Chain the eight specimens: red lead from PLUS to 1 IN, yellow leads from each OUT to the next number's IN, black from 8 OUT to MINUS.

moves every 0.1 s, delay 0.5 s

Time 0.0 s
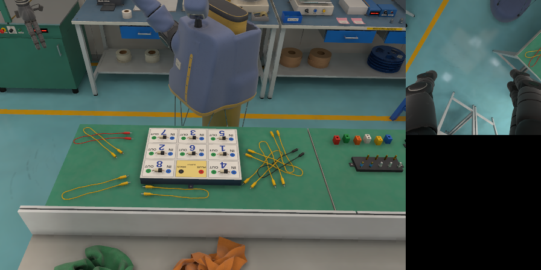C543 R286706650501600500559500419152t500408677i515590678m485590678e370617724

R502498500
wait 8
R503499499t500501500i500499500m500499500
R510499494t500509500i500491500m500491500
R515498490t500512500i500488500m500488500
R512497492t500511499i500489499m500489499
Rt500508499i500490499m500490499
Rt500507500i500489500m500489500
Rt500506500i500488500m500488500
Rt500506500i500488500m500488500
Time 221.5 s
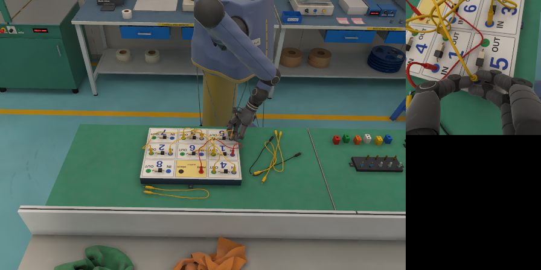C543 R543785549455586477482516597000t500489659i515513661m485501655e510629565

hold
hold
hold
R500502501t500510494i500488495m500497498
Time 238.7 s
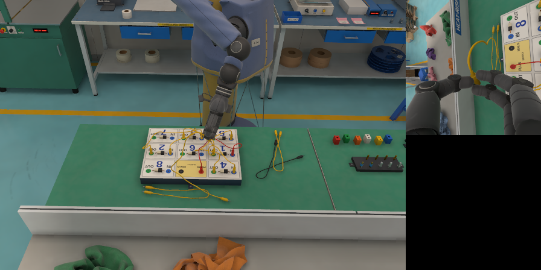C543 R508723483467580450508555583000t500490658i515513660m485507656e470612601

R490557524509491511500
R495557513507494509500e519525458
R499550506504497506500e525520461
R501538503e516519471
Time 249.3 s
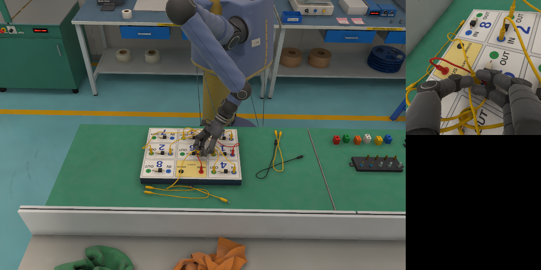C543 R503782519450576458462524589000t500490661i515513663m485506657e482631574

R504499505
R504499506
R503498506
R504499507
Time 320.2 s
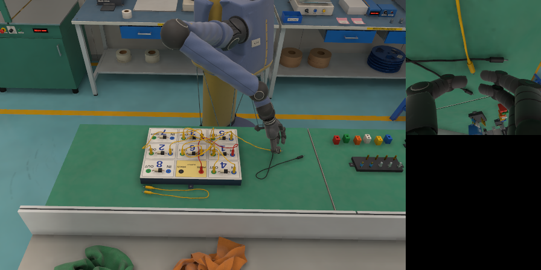C543 R602790539542591500532485594022t500477658i515522660m485521660e476652564

R500501494
R500498497
hold
hold
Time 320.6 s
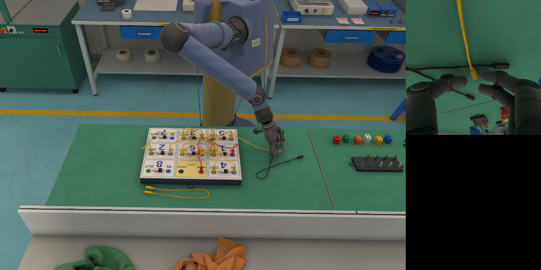C543 R601795538543590499533485593022t500477658i515522660m485521660e476656562

hold
hold
hold
hold
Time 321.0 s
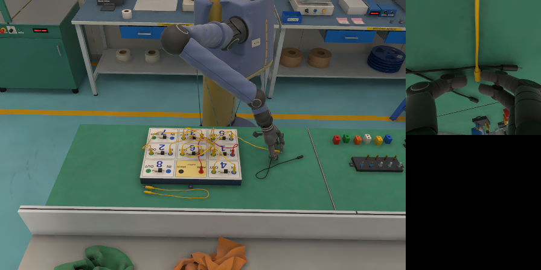C543 R601797535543590499533485593022t500477658i515522660m485521660e476657562

hold
hold
R499499502499506500500
R497499504499511501500
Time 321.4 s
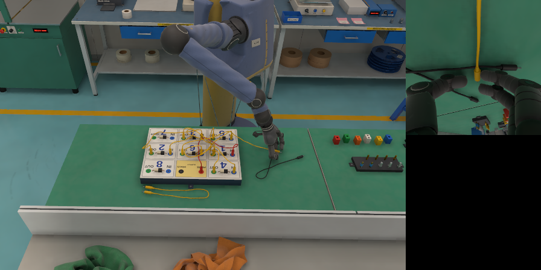C543 R601797535543590499533485593022t500477658i515522660m485521660e476657562

R496499506500513501500
R497499505500512500500
R498500503500508500500
R499501501
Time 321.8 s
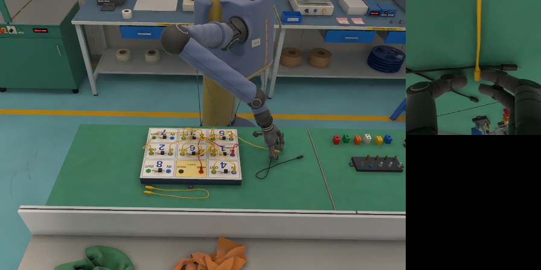C543 R601797535543590499533485593022t500477658i515522660m485521660e476657562

hold
hold
Rt500504500i500496500m500496500
R500499502m500495500
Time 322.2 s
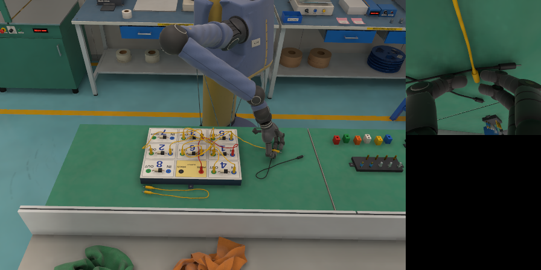C543 R599797537541591491549486586022t500477658i515522660m485521660e475657562

Rt500504500i500496500
Rt500503500i500496500m500495500
Rt500503500i500496500m500495500
Rt500503500i500496501m500495500
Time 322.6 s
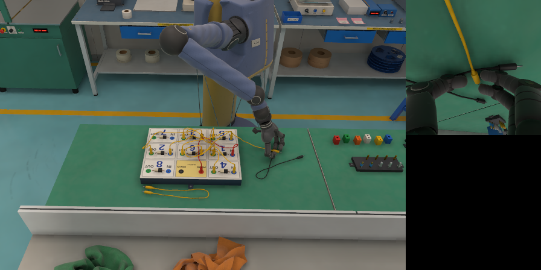C543 R599798537541591490552486584022t500477658i515522660m485521660e475658562

Rt500504500i500496501m500495500
Rt500504500i500496501m500495500
Rt500504500i500495500m500495500
Rt500499500i500499500m500495500
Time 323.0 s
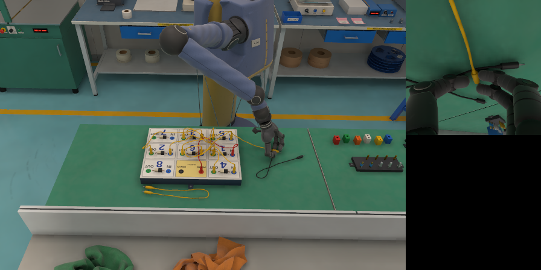C543 R599798537541591490552486584013t500481658i515518659m485516660e475658562

Rm500495500
Rt500502499i500499500m500499499
Rt500505498i500497499m500498498
Rt500508496i500495498m500497497
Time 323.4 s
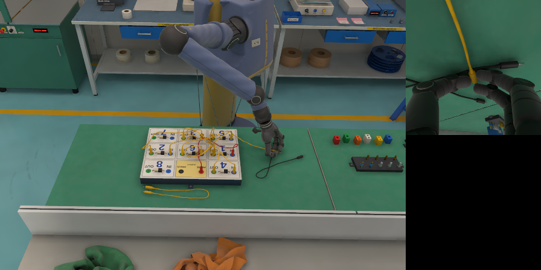C543 R599797537541591490552486584004t500485659i515514660m485510660e475658562

Ri500494497
Rt500508496i500493497m500497498
hold
Ri500492497
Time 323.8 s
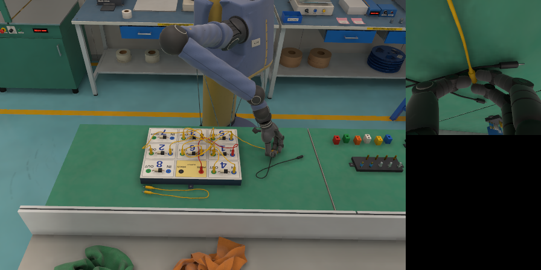C543 R599797537541591490552486584002t500485659i515513660m485506660e475657562

Rm500499500
hold
hold
hold
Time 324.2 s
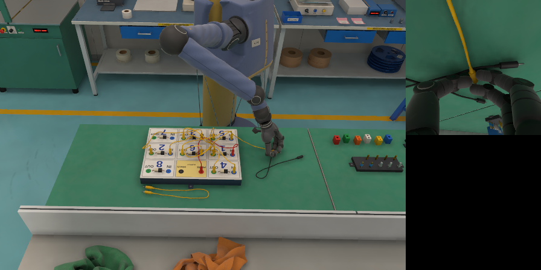C543 R599797537541591490552486584000t500487659i515513660m485503658e475657562

hold
hold
hold
R499490501t500508495i500490495m500499500
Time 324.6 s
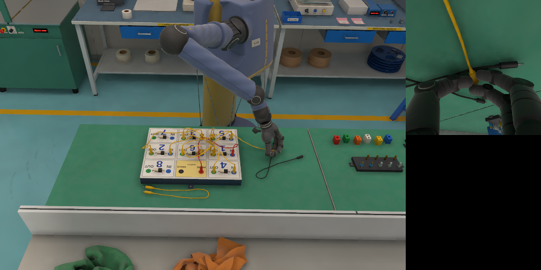C543 R599797537541591490552486584000t500488659i515513660m485502657e475657562

R497481501t500513492i500486493m500495498
R490475502499499501500t500510493i500488494m500497498e475507511
R482473502498498502500t500509494e463522513
R479473502498498502500t500510493i500487493m500496498e459531513
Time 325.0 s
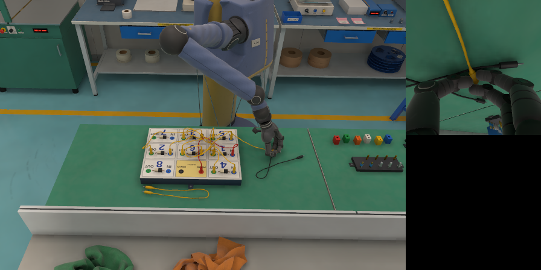C543 R599797537541591490552486584000t500488659i515513660m485502657e475657562

R480474502498497502500t500512492i500485492m500495497e465535511
R481477502497496504500t500513491e471535508
R480478502496496505500e478531507
R480477502496496505500t500514491i500483491m500494496e484509510
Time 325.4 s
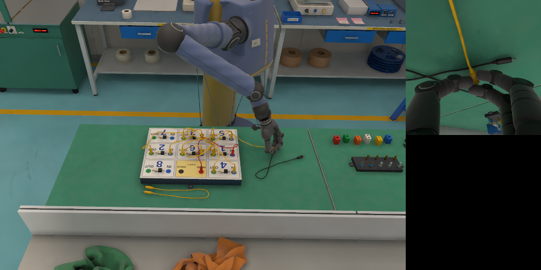C543 R597791537540591490551487585000t500489658i515513660m485501657e469658565

R479476502496495505500e488485515
R476474502496494506500e489476518
R474473502495494506500t500512492i500484491m500495497
R471474502495493507500t500511493i500485492m500496498
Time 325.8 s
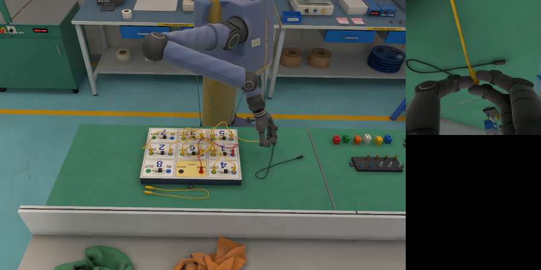C543 R588780537538592488547491588000t500489658i515513660m485501657e453672571

R464477501494492508500t500512492i500484491m500495497
R460481501494491509500t500513491i500483490m500494496
R453486502493489511500t500511493i500485492m500496498
R447491502492488512500
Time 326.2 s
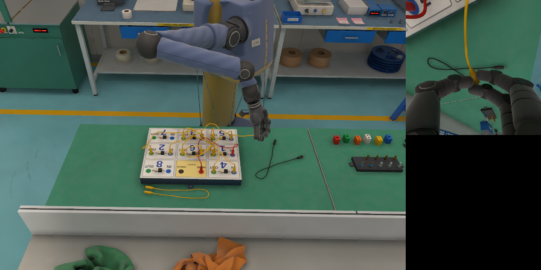C543 R578770537533593485541500591000t500489658i515513660m485501657e447669577

R445495502493487513500t500509495i500486493m500497499
R444497502493487514500t500511493i500485492m500496498
R444499502493487515500t500512492i500484491m500495497
R445499503494487515500t500514491i500483490m500494496e494475534
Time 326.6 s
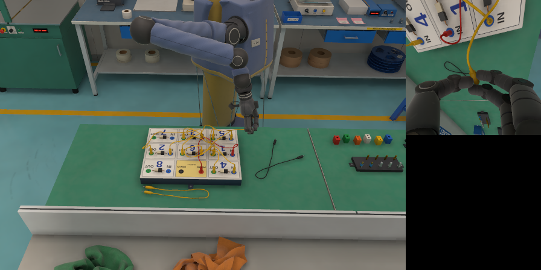C543 R562761537525595480529512595000t500489658i515513660m485500657e440658589

R445499502494487515500e495477534
R445498502494487515500i500482490m500493496
R445498502495487515500
R444499502496488515500
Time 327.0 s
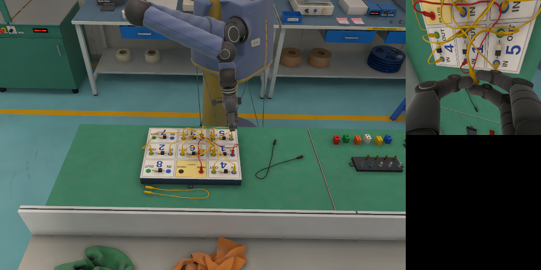C543 R538759537512596473506527596000t500489659i515513661m485500657e434645606

R444500502497489514500
R444499502497489514500
R443500502497489514500t500515490i500484492
R443503502498490513500
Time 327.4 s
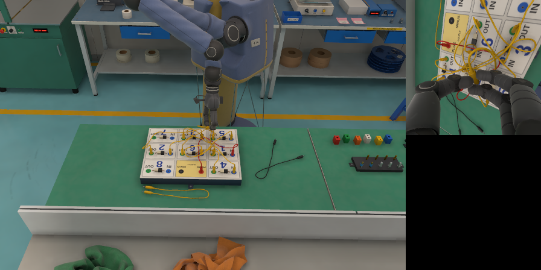C543 R513759537498594465479534592000t500489659i515513661m485500657e431635622

R448515502499492512500t500514491i500485493m500495497
R456527502499493511500t500516490i500484492m500493496
R473535502499495509500
R490537502499497506500t500516489i500483491
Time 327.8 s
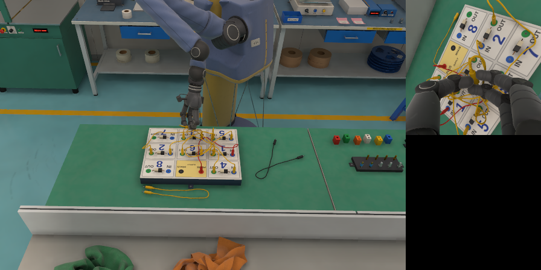C543 R484759537484589458453531583000t500489659i515513661m485500657e427630641

R500528501
R502516501
R501506502500500501500
Rt500513491i500485492m500495496
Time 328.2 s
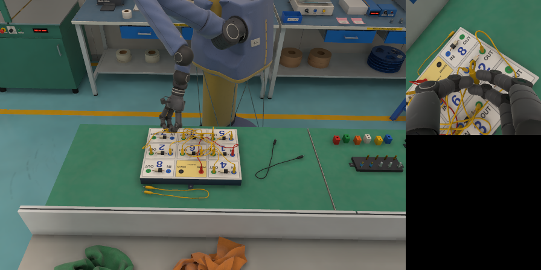C543 R464766537476586454439524576000t500489659i515513661m485500657e424632646

R501499501t500511492i500487493m500496497
hold
hold
hold
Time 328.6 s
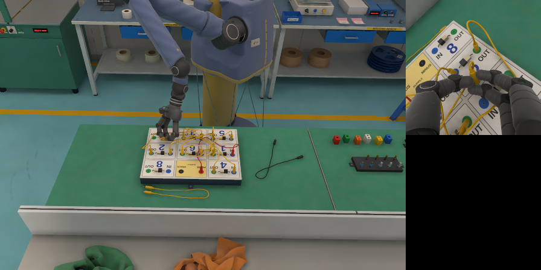C543 R461779538473584453436521574000t500489659i515513661m485500658e423637639

hold
hold
hold
hold
hold
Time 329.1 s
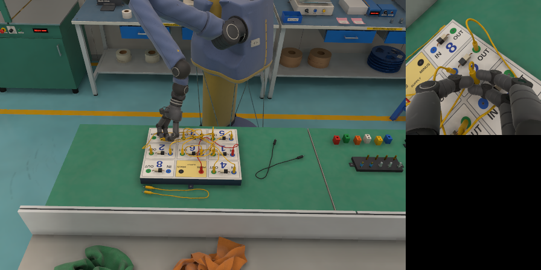C543 R461779538473584453436521574000t500489659i515513661m485500658e423637638

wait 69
R504499506499500500500t500510493i500488494m500497498
R508500512498500501500t500509494i500489495m500498499
R511500516498500501500t500508495m500499499
R513502517498500501500i500490495
R510505513t500505497i500492497m500501501
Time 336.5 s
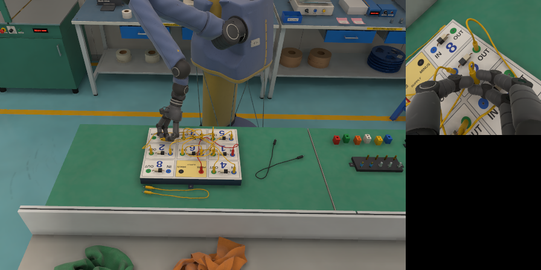C543 R461779538473584453436521574000t500489659i515513661m485500658e423637638

R506508507
R504505504
R502501502
Ri500492496
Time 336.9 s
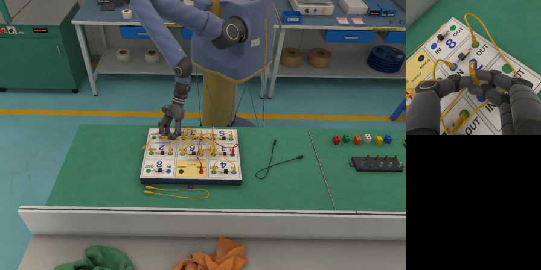C543 R464780542472583451436522573000t500489659i515513662m485500658e424637638

Rt500506496i500491496m500499500
Rm500499499
hold
Rt500505496i500493496m500501500
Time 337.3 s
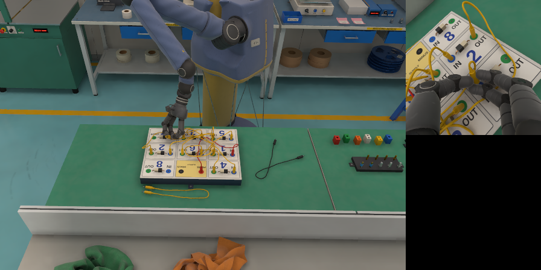C543 R467783546472582450436522573000t500489660i515513662m485501658e424638635

R501501501t500505497
R501503501i500493497
R501503502t500506496i500492496m500499500
R502502503e496508497
R502501503t500507496i500491496e496507498
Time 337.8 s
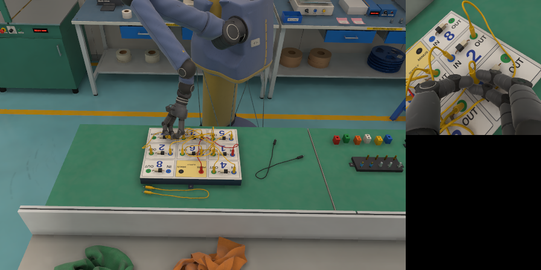C543 R467783546472582450436522573000t500489660i515513662m485501658e424637635

R502500503t500507495m500499499
R503499504t500508495i500490495m500498499
R503499505t500509494
R503499506
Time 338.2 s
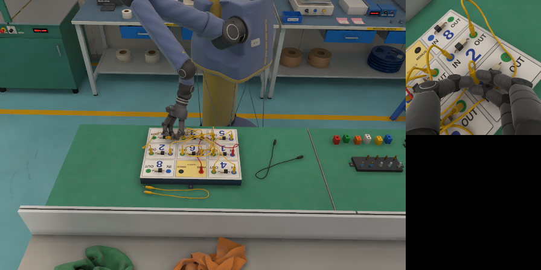C543 R467784546472582450436522573000t500489660i515513662m485501658e424638635

R503498506m500498499
R504497506
R504498506
R504499507
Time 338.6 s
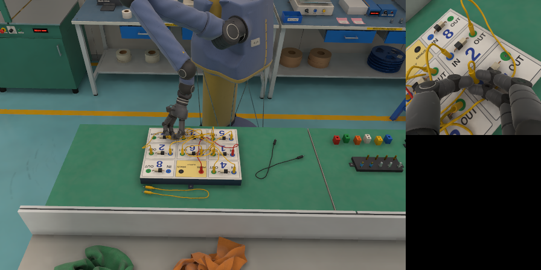C543 R467784547472582450436522573000t500488660i515513662m485501658e423639635

R503499506
R502499504
hold
hold
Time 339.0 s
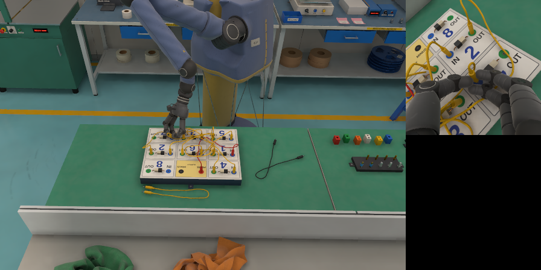C543 R468783549472582450436522573000t500488660i515513662m485500658e423638635

hold
hold
R501499502504500498500t500511493i500487493m500496498
R501499502508500496500t500517488i500482490m500492495
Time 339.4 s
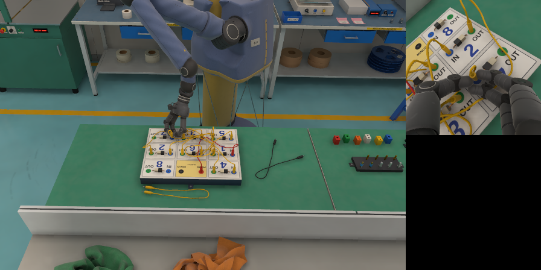C543 R469783550472582450436522573000t500488660i515514663m485500658e424638635

R501500501510500494500t500520486i500480488m500490493
R501502501511500493500t500521485i500478487m500490493
R501503500511500494500t500522484i500477486m500489492
R501504500510500495500
R501506500506500496500
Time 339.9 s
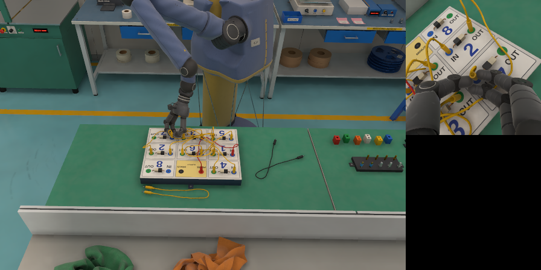C543 R469783550472583452436521574000t500488660i515514663m485500658e424637636

R501507500
R501508501
R501508501
R501506500
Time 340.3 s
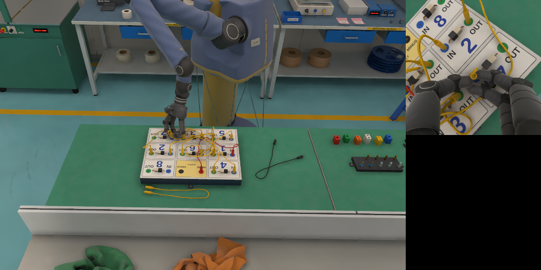C543 R469784550480592465438515577000t500489660i515515663m485499658e424636638

hold
hold
R501501501500500500500t500518488i500479489m500492495
R500496501499500501500t500515491i500482491m500495497
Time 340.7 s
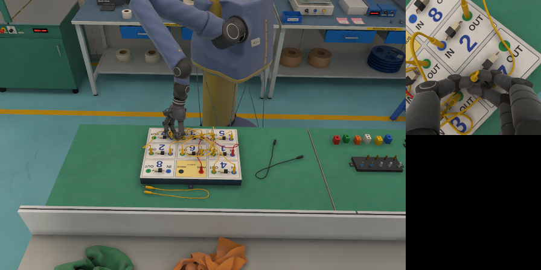C543 R469786550483594470438513577000t500489659i515515662m485498657e423637637

R500489500497500502500t500513492i500484492m500496497
R498481498495500502500t500512493i500485492m500497498
R494480493494500503500t500510493i500485492m500497498
R491484488493500504500m500497498
R489491484493500505500t500509494i500488493m500497498
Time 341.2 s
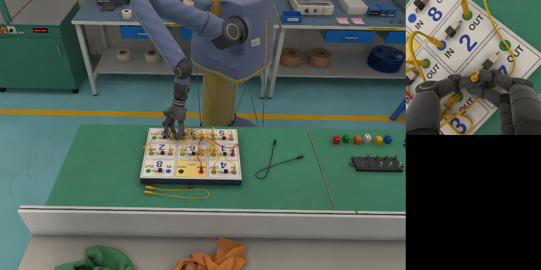C543 R469786550482594470438513577000t500489659i515515663m485498657e423637636

R489497483494500504500t500506497i500490495m500499500e496509496
R490499484495500503500t500504498i500492496m500501501
R492497487495500503500
R495496492
